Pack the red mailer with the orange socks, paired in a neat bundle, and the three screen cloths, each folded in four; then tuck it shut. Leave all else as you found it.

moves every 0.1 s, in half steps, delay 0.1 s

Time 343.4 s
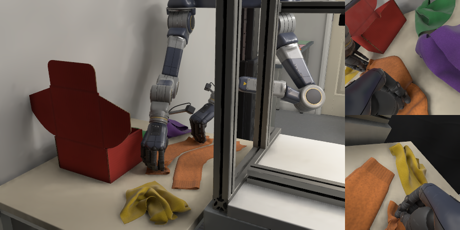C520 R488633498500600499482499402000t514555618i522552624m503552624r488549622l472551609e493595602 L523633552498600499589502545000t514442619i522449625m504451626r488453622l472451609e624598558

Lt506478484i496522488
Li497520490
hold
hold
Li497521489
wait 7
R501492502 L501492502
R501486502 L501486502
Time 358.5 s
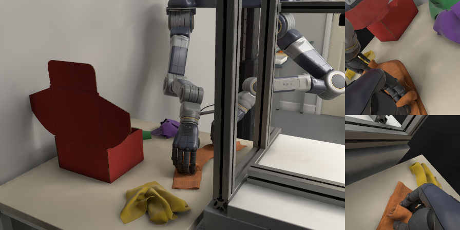C520 R513633492499600496483496402013t516533624i521561626m504562625r488562622l472562609e501593597 L541633538494600497589507545009t515464624i521440625m504440625r487442622l472439610e645587562

R500502496t499485499i500510500m500510500r500510500l500511500 L506502506501500497500t500515500i500489499m501488499r500490500l500490500
R500502496t499492500i500502500m500502500r500504500l500503500 L506502506501500497500t500511500i500494499m500493499r500495500l500496500
R498500497t500484499i500510500m500510500r500510500l500510500 L506502506t500515500i500489499m500489499r500492500l500492500
R497500495500500500500t500490500i500506500m500504500r500504500l500504500 L506502506501500497500t500514500i500494501m500495501r500494500l501494500
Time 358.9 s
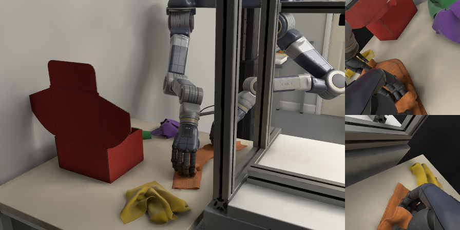C520 R513633491500600497483497402029t515524624i521568626m504568625r488569622l472571609e501591595 L542633539495600497589506545029t515474623i521431625m505430624r487432621l472431610e646587562

R499500494t500485499i500513499m500510500r500509500l501509500 L507500505t500513500i500497501r500494500l500494500
R500500496t500490500i500510499m500505500r500505500l501505500 L505500504502500499500t501512500i500498501m499498501r500494500l500494500
R500500496500500500500t500488500i500513499m500508500r500508500l501507500 L505502504t501509500
R499498494t500489500i500506500m500509500r500507500l500507500 L506502506t501508500i500496500m499496500r500495500l500495500
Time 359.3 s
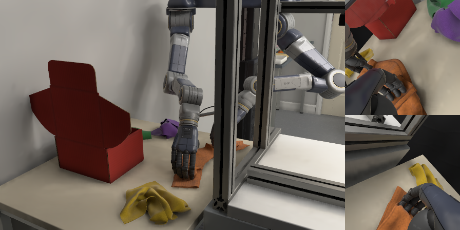C520 R512633489500600498482498402053t515511623i521579625m504577625r487577621l473579609e501590593 L543633539496600498589504545048t515487623i521425625m504425625r488425621l472423610e647586562

R497498495500500500500t500490500m500510500r500507500l500504500 L506500506t500505500i500496500m500496500
R497500495t500491500i500503501m500509500r500507500l500507499 L505500504499500498500t500506500i500493500m500493500r500495500l500495500
R499500494 L505502504t500504501
R500498496t500494499i500505500m500507500r500506500l500506499 L506500506t500505501i500492500m500492500r500495500l500495500
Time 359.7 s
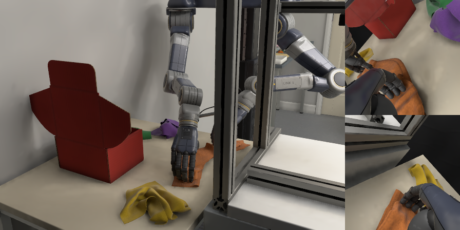C520 R512633487500600498482498402072t515500623i521586625m504587625r487586622l473587609e502589591 L545633540497600498589504545057t515492623i521420625m504420625r487420621l472418610e647585562

R498498497500500500500t500496500m500506500l500504499 L507500505502500499500
R497500495t500495500i500506500m500508500r500506500l500505498 L505502504t500505500i500495500m501493500r500495500l500496499
R499500494t500497500m500507500 L505502504i500499500m500496500r500497500
R499498494t500497500i500506500m500508500r500506500l500504498 L505502504t500506500i500498500m500495500r500496500l501498500
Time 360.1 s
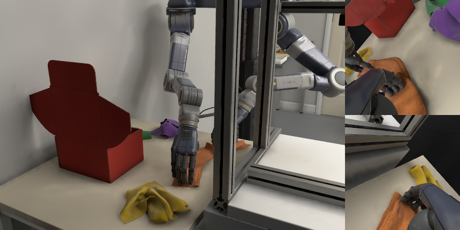C520 R512633486500600498482498402085t515493623i521592625m504594625r487592622l472594607e502587590 L546633541497600499589503545068t515496624i521412625m504412625r487415621l472412609e648585562

R499498494i500506500m500504500r500505500l499505498 L506500506r500497500
R498498497m500499500 L505500504i500499500
R499498498t499502501i500501500r500501500 L504502503t501502500r500501500
Rt499503501 Lt500493500i500503500m500502500r500505500l500503500
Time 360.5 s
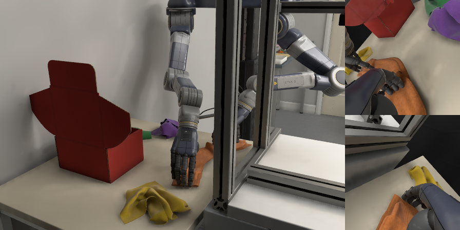C520 R512633484500600498482498402095t515490623i521600625m504601625r487599622l472598606e502586588 L547633541498600499589503545075t515500624i521411626m504408625r487411621l473410609e649584563

Rt500504501i500499500 Lt500488500i500505500m500504500
Rt500504501 Lt500487500i500506500m500504500
R499500503t500504501 Lt501489500i500506500m500505500r500503500l500502500
Rt500504501 Lt501494500m500505500r500505500l500504500
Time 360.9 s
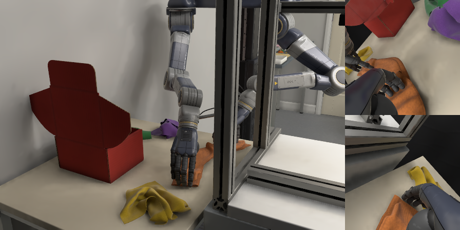C520 R512633484500600498482498402091t515492624i521599626m504599625r487599622l472599605e502585588 L547633541498600499589503545063t515491624i521415625m504411625r487415621l473414609e650584563

Li500504500m500505500r500506500l500505500
Rt500504500 Lm500505500r500505500l500505500
Rt500504500 Lt500499500r500504500l500504500
Rt500504500 Li500502500m500503500r500503500l500503500
